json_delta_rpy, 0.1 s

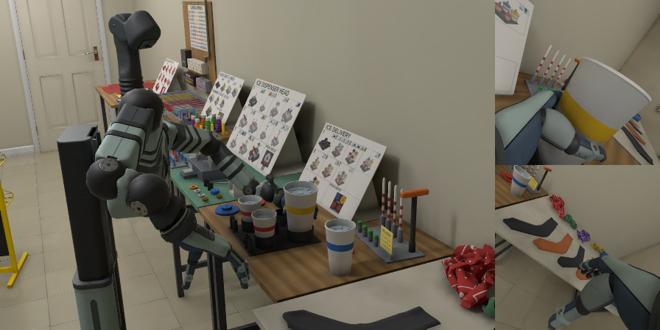R 215 -643 324, 0 0 -100, 100 0 0, 81, tips 13 -10 103, 18 89 104, 3 90 105, -11 90 102. L 534 132 103, -17 -98 -10, -98 18 -2, 81, tips 14 8 103, 17 -95 100, 2 -89 106, -11 -89 102. Base. Camera 186 -1502 813, 11 95 -31, 99 -13 -5

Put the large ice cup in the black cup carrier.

{"left": {"position": {"x": 0.0, "y": 0.2, "z": -2.3}, "grip": 0.90}}
